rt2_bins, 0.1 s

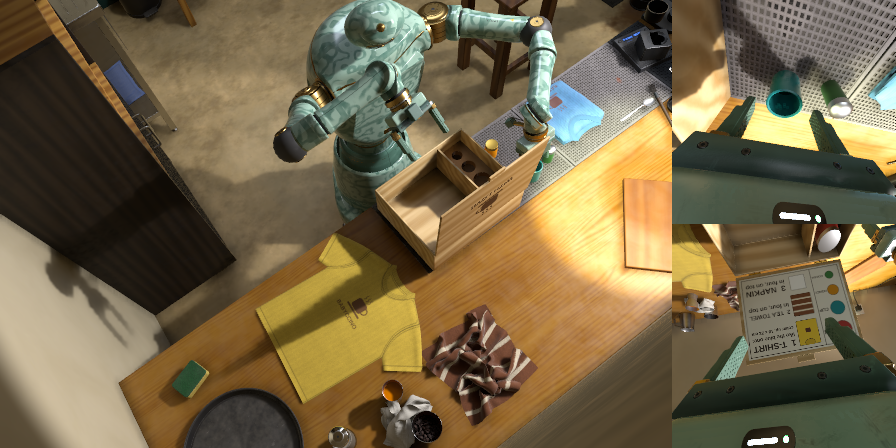R 500 -113 398, 74 9 -67, -11 99 1, 109. L 615 217 94, 21 0 -98, 0 100 0, 76. Base. Camera 1142 -649 1650, -43 15 -89, 58 80 -15

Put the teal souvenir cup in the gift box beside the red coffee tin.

0 128 128 128 128 128 128 3 128 128 122 128 128 128 78 128 128 128
